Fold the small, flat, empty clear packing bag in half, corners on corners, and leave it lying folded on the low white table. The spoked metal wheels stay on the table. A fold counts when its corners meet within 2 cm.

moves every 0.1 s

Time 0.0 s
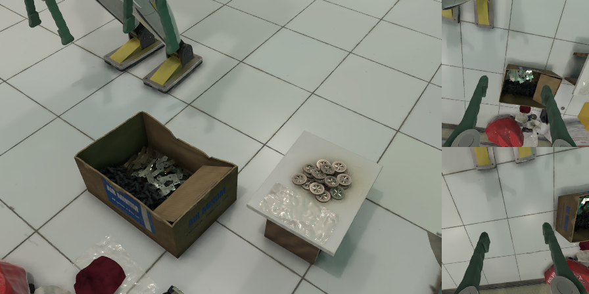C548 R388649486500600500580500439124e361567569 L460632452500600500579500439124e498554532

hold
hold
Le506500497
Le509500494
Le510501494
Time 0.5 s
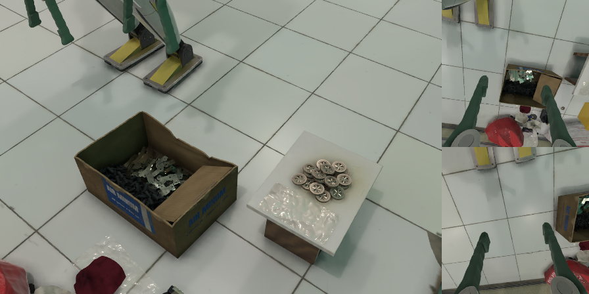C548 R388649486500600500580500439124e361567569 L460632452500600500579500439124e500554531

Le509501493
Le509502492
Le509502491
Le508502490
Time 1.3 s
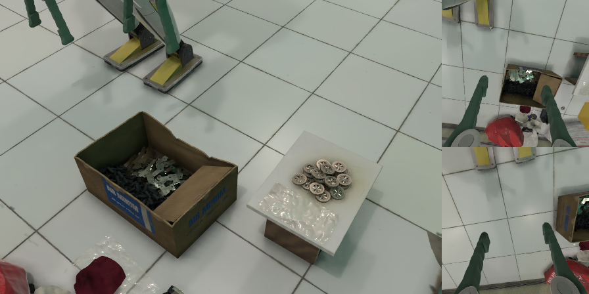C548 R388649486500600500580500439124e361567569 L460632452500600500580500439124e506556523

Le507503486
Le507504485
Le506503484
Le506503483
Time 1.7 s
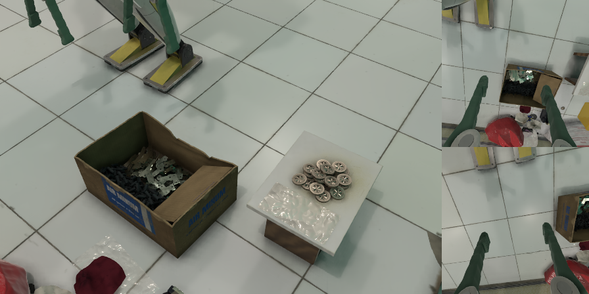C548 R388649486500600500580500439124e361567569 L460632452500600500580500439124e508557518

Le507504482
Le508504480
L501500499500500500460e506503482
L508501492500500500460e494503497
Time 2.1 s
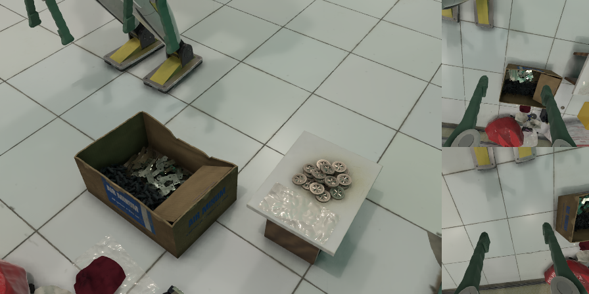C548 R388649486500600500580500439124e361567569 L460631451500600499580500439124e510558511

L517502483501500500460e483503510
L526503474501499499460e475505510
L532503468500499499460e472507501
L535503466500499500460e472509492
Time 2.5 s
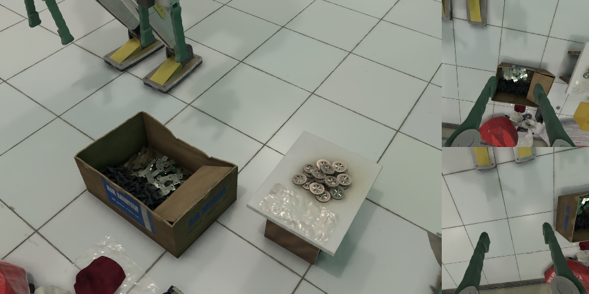C548 R388649486500600500580500439124e361567569 L470632441500600501580501440081e499561514

L536503465499500499460e478510484
L536504465499500499463e488509473
L536504465500499499500e497508463
L536503464e502506458
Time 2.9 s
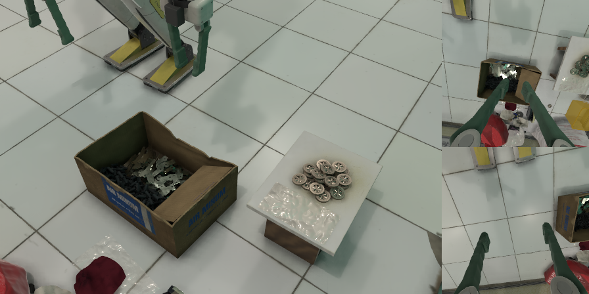C548 R388649486500600500580500439124e361567569 L486634427499600500580501441030e492565504

L536502464e499505460
L536502464499499499500
L536503465e483504469
L535503465e484502468
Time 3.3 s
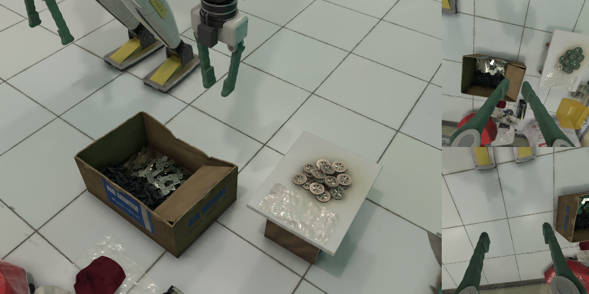C548 R388649486500600500580500439124e361567569 L501635411499600500581501441030e488567488

L535503465e489499463
L536502465500499499500e493496459
L536503465e496494457
L536503464e498492455
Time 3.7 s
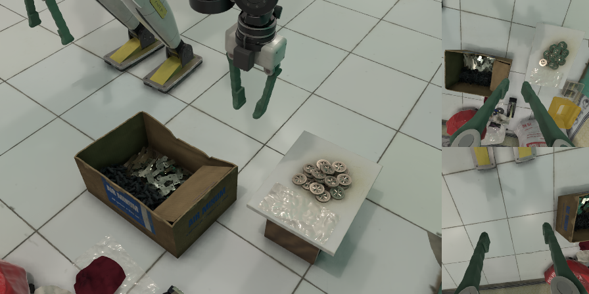C548 R388649486500600500580500439124e361567569 L517636396499600501582502442030e485565470

L536502464499499498500e501489455
L536502464e505486454
L536502465e508483455
L533502467
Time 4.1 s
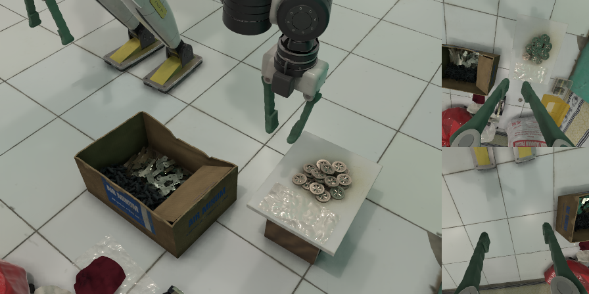C548 R388649486500600500580500439124e361567569 L530638383499600501582501443030e487559449

L530501470
L524501477
L518500483
L510500490
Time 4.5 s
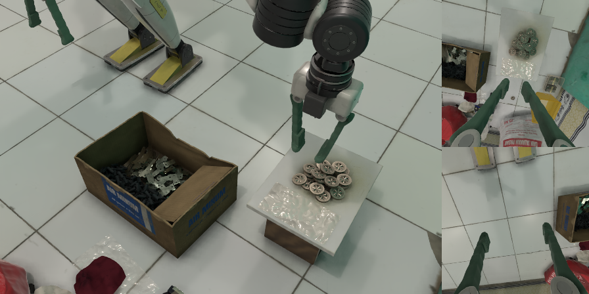C548 R388649486500600500580500439124e361567569 L542639371499600501582501443030e493551436

hold
hold
hold
hold
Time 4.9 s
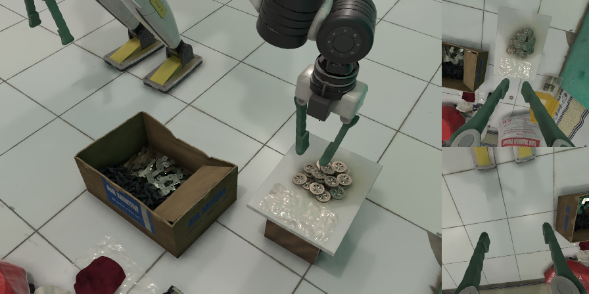C548 R388649486500600500580500439124e361567569 L543638370500600500582500443030e494551436

R500504500e500504500 L501504500e499504498
R501512501e499513500 L501512501e499513498
R501521502e497521499 L501521501e498522499
R500526501e495524498 L501526501e498526499
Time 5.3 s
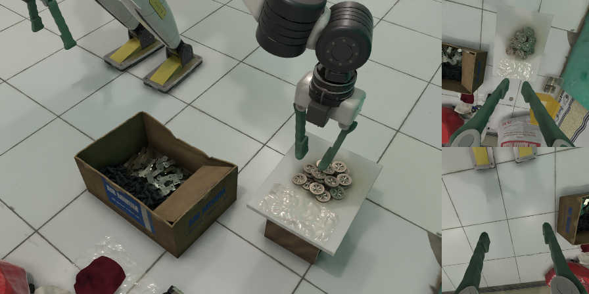C548 R388654487500600500580500439124e360572569 L543644371500600500582500443030e493556435

R500526500500500500500e495524497 L501526500e498526498
R500523500e496524498 L500523500e497526499
R499520500e496523499 L499520499e497526499
R499519499e495523499 L499519499e498525499
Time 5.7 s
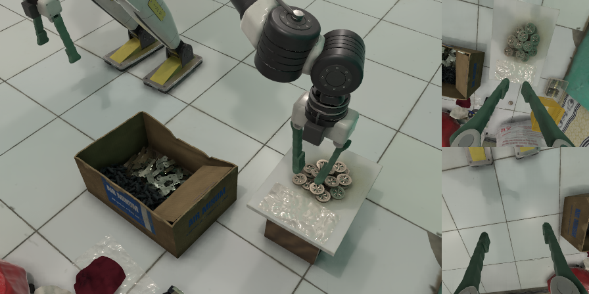C548 R388664487500600501580500439124e358582568 L543654371500600500582500443030e492567434

R499519499e495523498 L500519499e498525499
R499517499e495523499 L500518500e498525500
R499512499e496520500 L499512500e499523501
Le500513501
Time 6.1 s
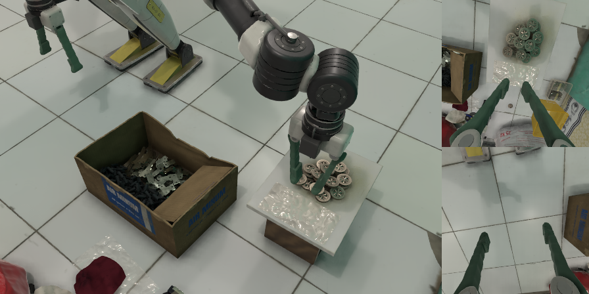C548 R388671486500600500580500439124e356592568 L543661371500600500582500443030e491578434

hold
L500500500
hold
hold
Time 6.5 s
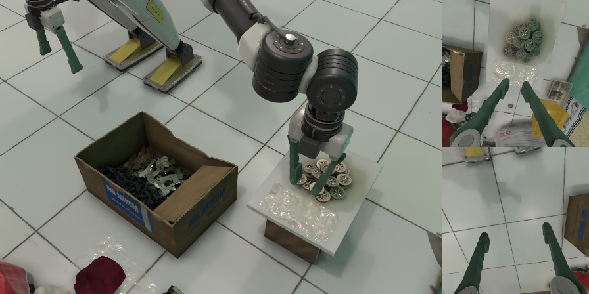C548 R388671486500600500580500439124e356593568 L543661370500600500582500443030e491578434

R493489489
R485477479
R481473475
R481474477
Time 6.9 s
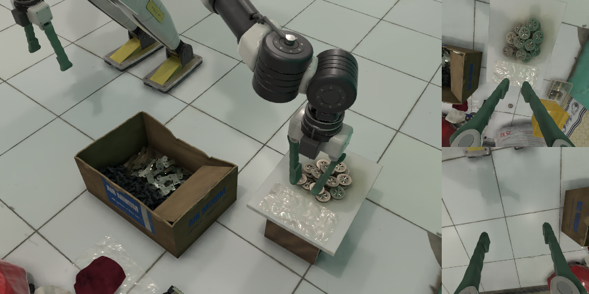C548 R383664479500600500580500439124e359592564 L543661370500600500582500443030e491578434

R481473476
R482475477
R489485486
R496495495
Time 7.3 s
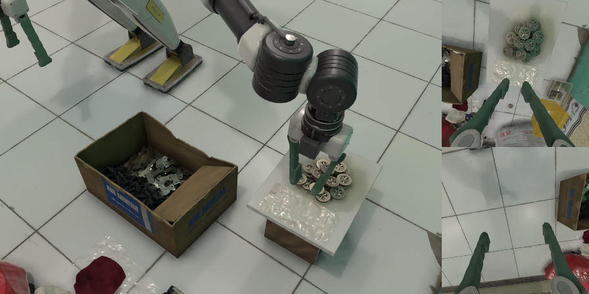C548 R376654470501600500580500439124e361592558 L543661370500600500582500443030e491578434

hold
hold
L500501500
R500506500e498505501 L501505500e502509508
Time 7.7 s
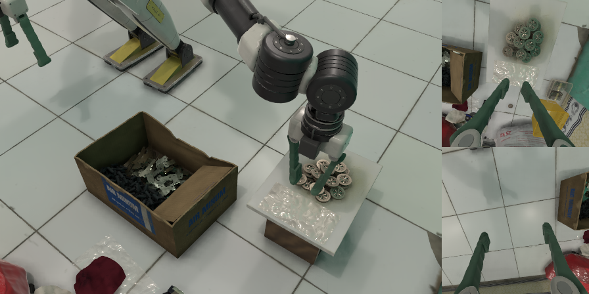C548 R376654470500600500580500439124e361592557 L543661370500600500582500443030e491578434

R500514500e495513501 L501513500e504521515
R500521501e494519501 L500521501e503527515
R500524500e493520500 L499525500e501526511
R500523499e494519499 L500524499e501523508
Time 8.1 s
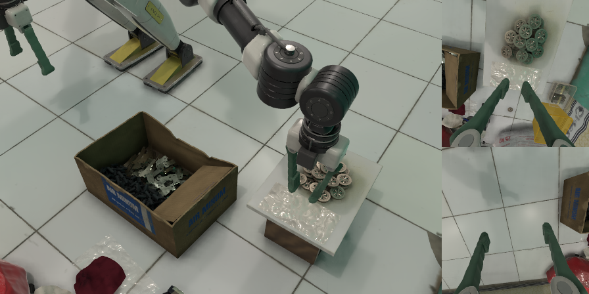C548 R376661470500600501580500439124e359599557 L543668370501600501582500443030e492588440

R500521499e494518499 L500522499e502521507
R500517500e495516500 L500517500e502519507
R500511500e496512501 L500511500e502514506
Le502507504
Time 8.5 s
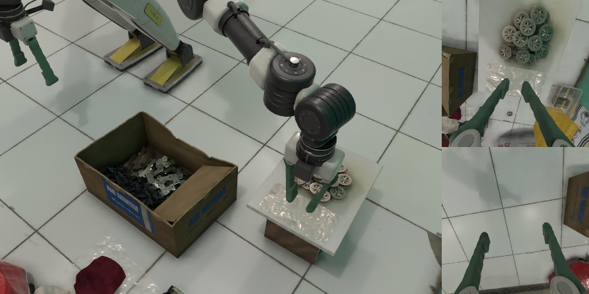C548 R376670470500600500580500439124e357605557 L543677370501600501582500443030e493596442

R500501500 L500501500
hold
hold
hold
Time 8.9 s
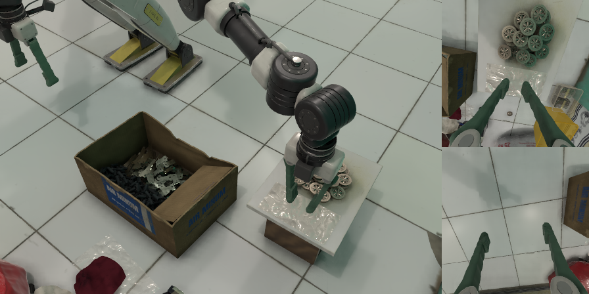C548 R376670470500600500580500439124e357606557 L543677370500600500582500443030e494596443

L500502500
L499504501
L499505501499500501500
L499506501
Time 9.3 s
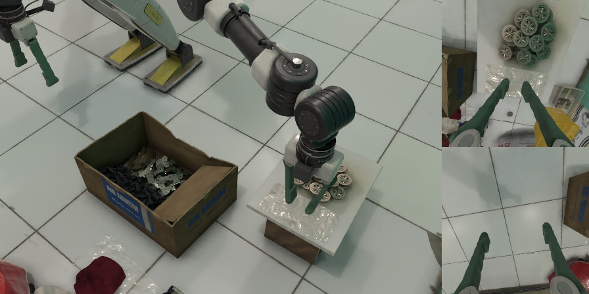C548 R376670470500600500580500439124e357606557 L543679371500600500582500443030e493596443

L500506500
L500506500
L500505500
L500505500
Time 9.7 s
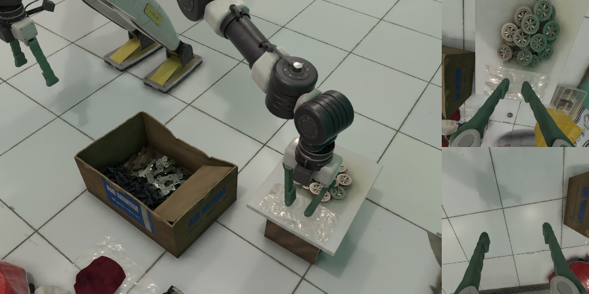C548 R376670470500600500580500439124e357606557 L543681371499600499582500443030e493596442

L500506500
L500506500
L500506500
L500506500
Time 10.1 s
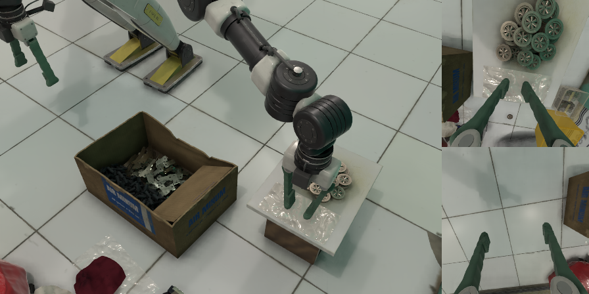C548 R376670470500600500580500439124e357606557 L543684371499600499582500443030e494596442

L500505500
L500500500
hold
hold
hold
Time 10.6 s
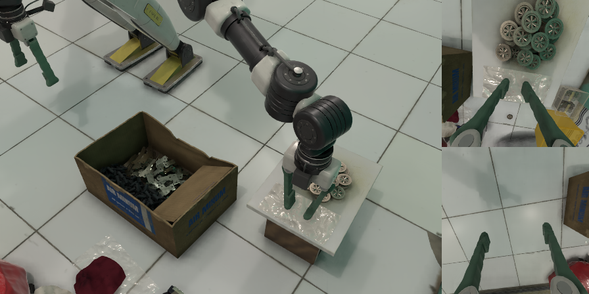C548 R376670470500600500580500439124e357606557 L543684370499600499582500443030e494596441

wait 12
L500502500
L500503500
hold
L500503501
hold
hold
hold
L500504501501500500490
L500505501501500500490
L499505501500500500490
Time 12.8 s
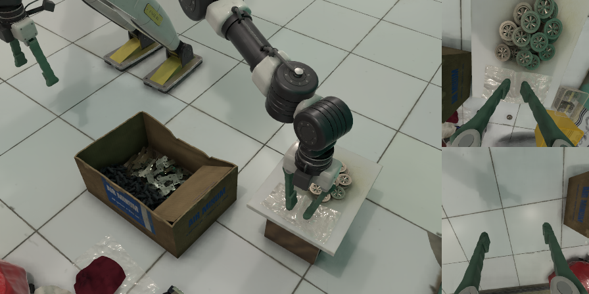C548 R376670470500600500580500439124e357606557 L543684370500600500582500443020e494595441

L498504501500500500490
L499505501500500500491
L500504501500500500494
hold
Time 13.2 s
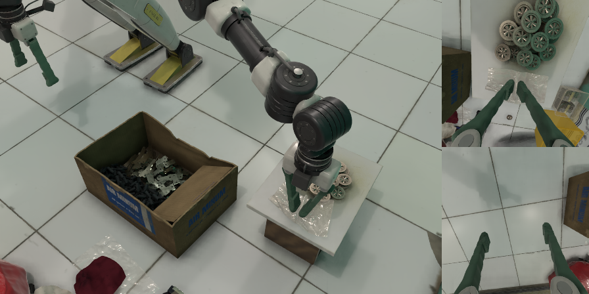C548 R376670470500600500580500439124e357606557 L543684370500600499582500443007e494595441

hold
hold
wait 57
L496495503
L491487506501500501500
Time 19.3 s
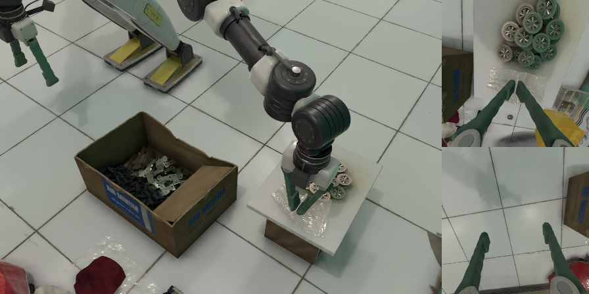C548 R376670470500600500580500439124e357606557 L542683371500600500582500443002e493596442

L481482512501500504500
L470482519502499508500
L461486525503499512500
L456491528504500514500
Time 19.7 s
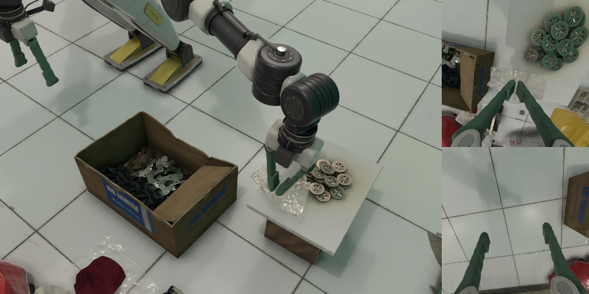C548 R376670470500600500580500439124e357606557 L529676380487599502582512444002e485600448

L454497529506500516500
L457500527506499516500
L473501516504499510500
L490501506502500504500
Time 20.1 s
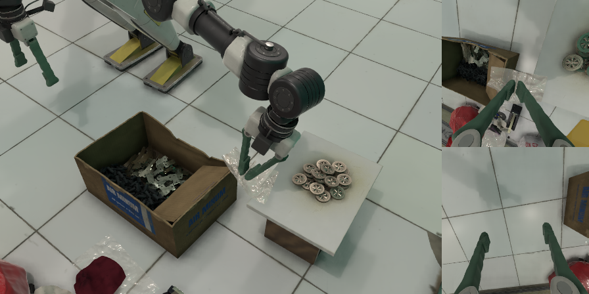C548 R376670470500600500580500439124e357606557 L514676389471595507579529446002e475602450

hold
L500500500
hold
hold
L486507508503499507500
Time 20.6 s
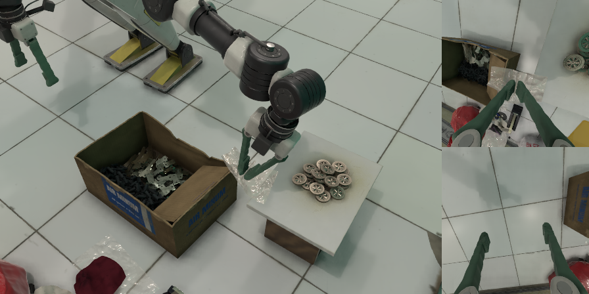C548 R376670470500600500580500439124e357606557 L514676389469595508578530446002e475602450

L474514516505499513500
L476520515506499512500
L487522509505499509500
L498519501503500505500
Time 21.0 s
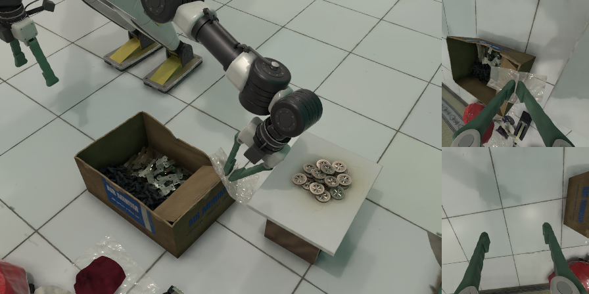C548 R376670470500600500580500439124e357606557 L505685394453587515573547450002e476600446

L506513495
L513504491
L516498489
L517494489
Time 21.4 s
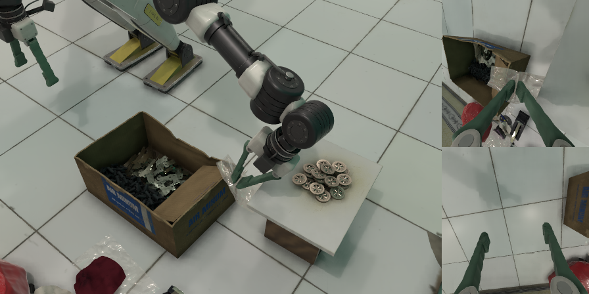C548 R376670470500600500580500439124e357606557 L511686390453587515572548450002e483598441

L516491490
L512490492
L509490493
L508493494
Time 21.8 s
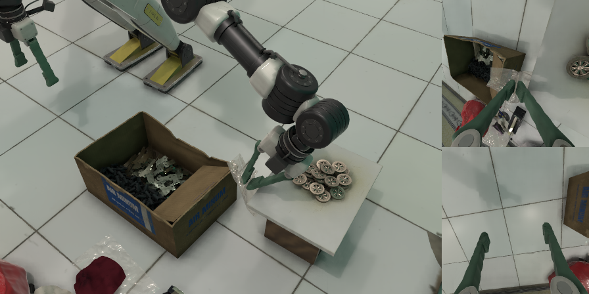C548 R376670470500600500580500439124e357606557 L516682387453587515572547450002e487595438

L509495494
L510498493
L511500492
L513501491
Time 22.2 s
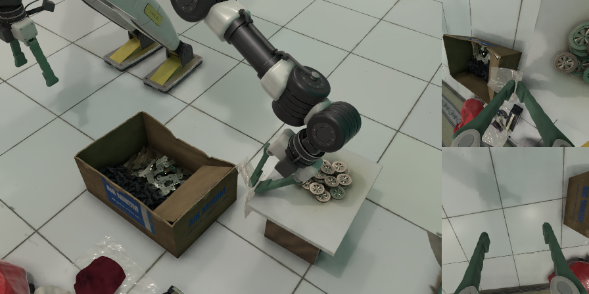C548 R376670470500600500580500439124e357606557 L520681384453587515572548450002e492593435

L516501489
L520501486499500498500
L523500484497500496500
L526500482496500494500
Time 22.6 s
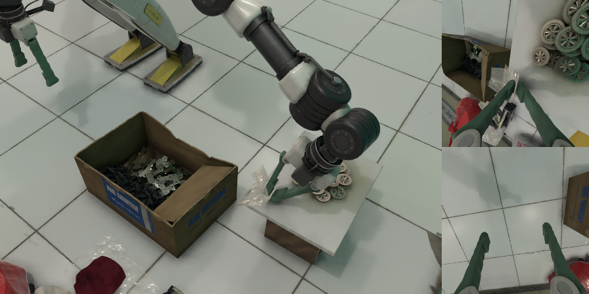C548 R376670470500600500580500439124e357606557 L529682378456589513574544449002e502586429

L527501481495500493500
L525501482494500492500
L520502486494500491500
L512502492493499490500
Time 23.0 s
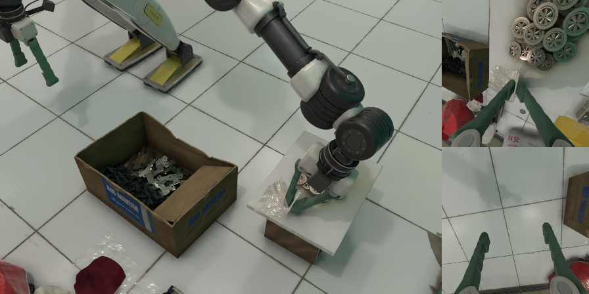C548 R376670470500600500580500439124e357606557 L539682371467594506578531446002e507582427

L505502496492499489500
L502502499492500487500
L503503500492500484500
L503503501492500483500
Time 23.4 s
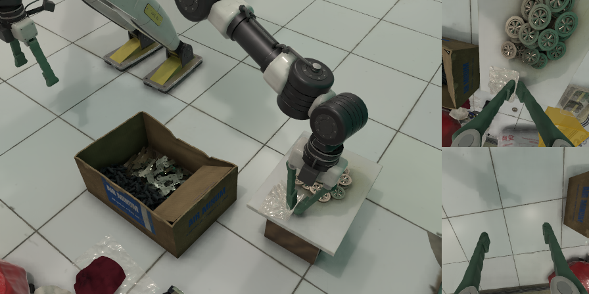C548 R376670470500600500580500439124e357606557 L540683371487599495582508444002e494594437

L503501501492500483500e473520533
L503500500492500483500
L502500500492500482500
L502501501493500482500
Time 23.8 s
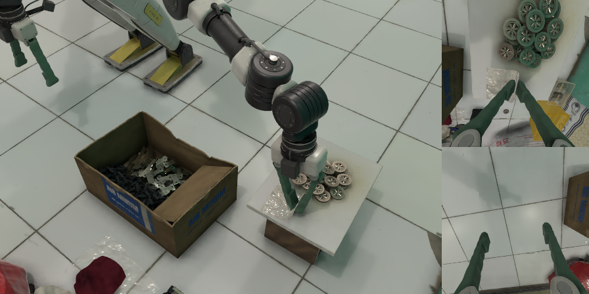C548 R376670470500600500580500439124e357605557 L542683371513598484581480444002e485601452

L501500501492499482500
L501500501492499483500
L501500502492499483500e497505529
L501499501493499486500
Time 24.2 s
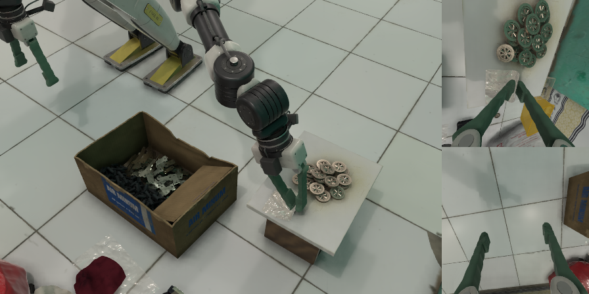C548 R376670470500600500580500439124e357605557 L542683371537589474573455449002e483604466

L499500502496499492500
hold
hold
hold
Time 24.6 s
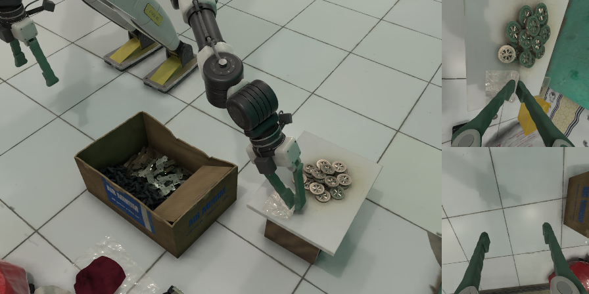C548 R376670470500600500580500439124e357605557 L542682372541587472571450451002e483605469

hold
hold
hold
L502499498500500500520
L504498497
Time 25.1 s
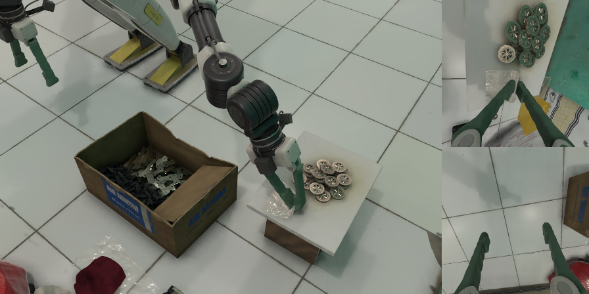C548 R376670470500600500580500439124e357605557 L542682372541587472571450451002e483605469

L505496497
L504495498
L500493500
L496488502
